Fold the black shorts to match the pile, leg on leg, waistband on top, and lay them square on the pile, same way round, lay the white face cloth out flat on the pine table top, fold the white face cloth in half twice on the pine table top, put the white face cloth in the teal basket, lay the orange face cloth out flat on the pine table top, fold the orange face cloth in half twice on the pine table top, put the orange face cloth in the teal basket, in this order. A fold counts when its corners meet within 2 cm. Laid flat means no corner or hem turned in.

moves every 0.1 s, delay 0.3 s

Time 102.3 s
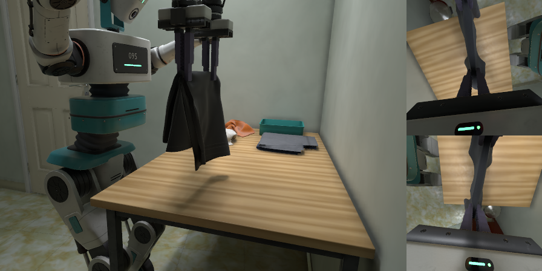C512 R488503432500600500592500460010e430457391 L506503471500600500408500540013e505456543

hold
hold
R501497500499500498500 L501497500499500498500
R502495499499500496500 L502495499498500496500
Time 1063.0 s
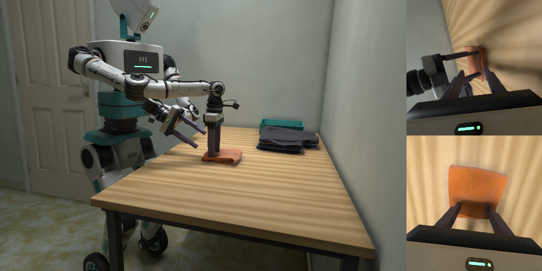C512 R513580521501600499470499405080e442512499 L500566526583550474453587515060e485551605

B498500500
hold
B498500500
hold
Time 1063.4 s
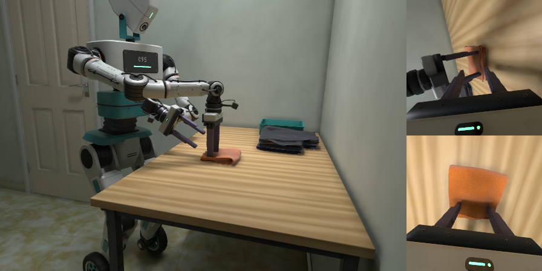C512 R513580522501600499470499405080e441512500 L499566527583550474453587515060e484551605

hold
hold
B499500500
B497500500
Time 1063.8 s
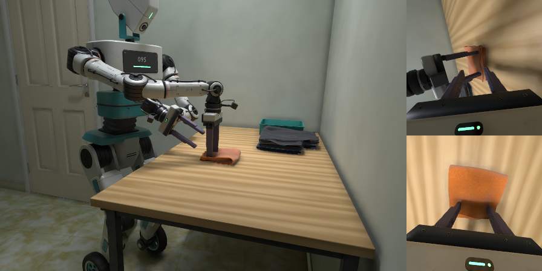C512 R512580522501600499470499405080e440512500 L499566527583550474453587515060e483551606

B495500500
B494500500
B493500500
B493500500
B492500500
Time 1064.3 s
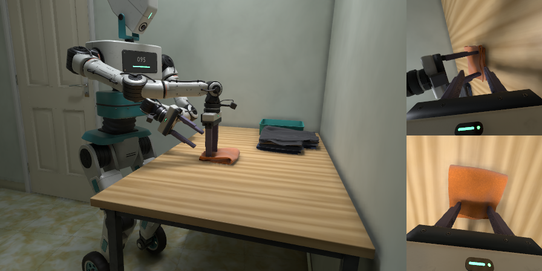C512 R511580523501600499470499405080e439512501 L498566528583550474453587515060e482551606

B491500500
B490500500
B489500500
B489500500
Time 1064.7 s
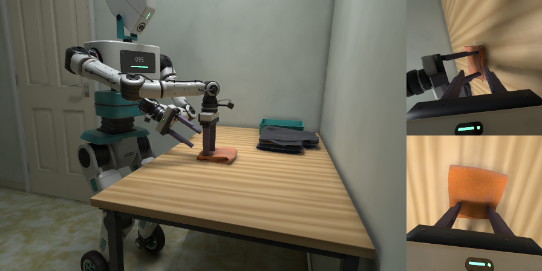C512 R508580525500600499470499405080e437512503 L495566530583550474453587515060e480551608

B490500500
B490500499
B491500499
B491500500
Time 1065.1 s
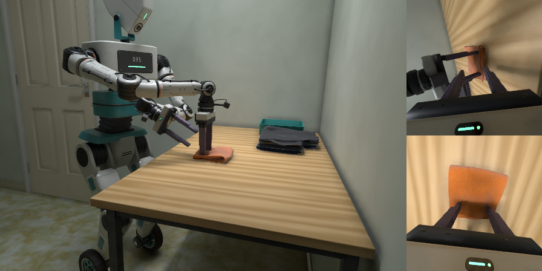C512 R504580528501600499470499405080e433512505 L491566533583550474453587515060e476551611

B492500500
B493500500
B495500500
B496500500
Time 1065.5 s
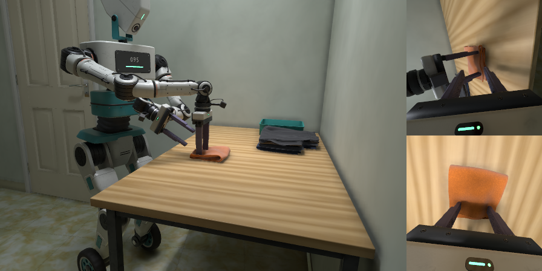C512 R501580530501600499469499405080e430512508 L488566535583550474453587515060e473551613

B497500500
hold
hold
B499500500
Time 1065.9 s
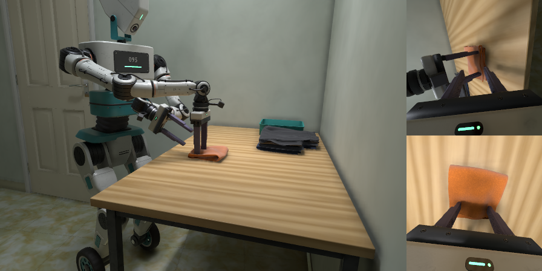C512 R499580531501600499469499405080e427512509 L486566537583550474453587515060e471551615

hold
hold
B498500500
hold
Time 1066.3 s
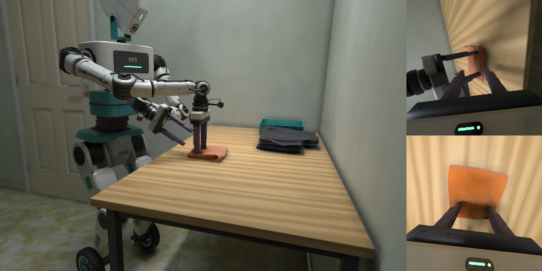C512 R499580531500600499469499405080e427512510 L486566537583550474453587515060e470551615

B497500500
hold
B497500500
B496500500
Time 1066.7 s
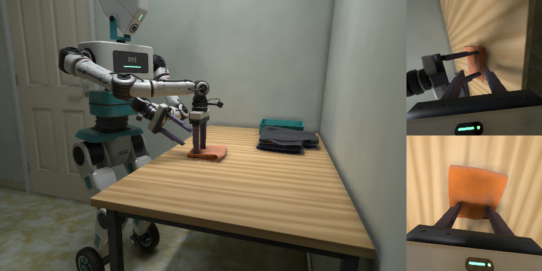C512 R498580532501600499469499405080e427512510 L485566537583550474453587515060e470551616

B496500500
B496500500
B496500500
B496500500
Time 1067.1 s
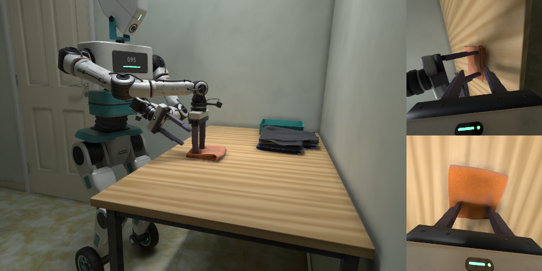C512 R497580533501600499469499405080e425512511 L484566538583550474453587515060e469551616

B496500500
B495500500
B495500500
B495500500
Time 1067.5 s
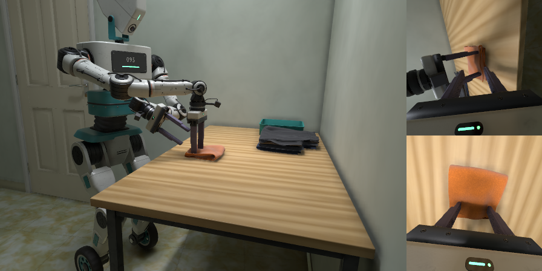C512 R496580534501600499469499405080e424512512 L482566539583550474453587515060e467551618

B495500500
B494500500
B494500500
B494500500
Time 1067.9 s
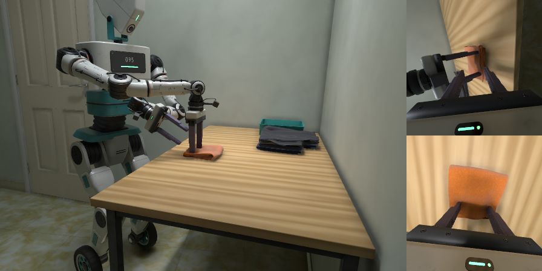C512 R494580535501600499469499405080e422512513 L481566541583550474453587515060e466551619

B495500500
B495500500
B495500500
B495500500
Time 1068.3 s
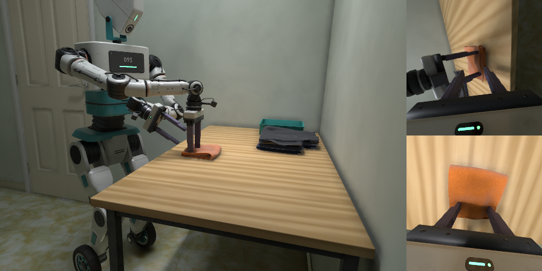C512 R492580537501600499469499405080e420512515 L479566542583550474453587515060e464551620

B495500500
B495500500
B495500500
B495500500
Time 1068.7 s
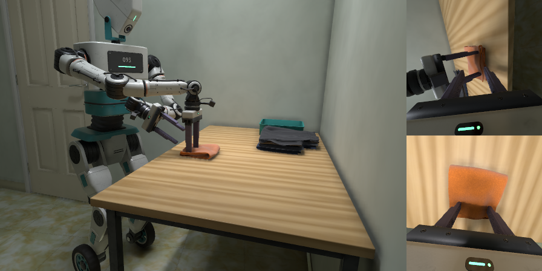C512 R490580538501600499469499405080e419512516 L477566543583550474453587515060e462551622

B496500500
B496500500
B497500500
B497500500
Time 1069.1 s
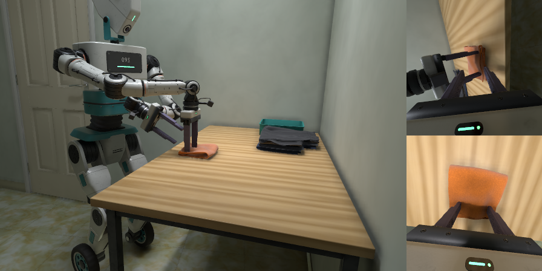C512 R489580539501600499469499405080e417512517 L475566545583550474453587515060e460551623

B497500500
B497500500
B498500500
B498500500
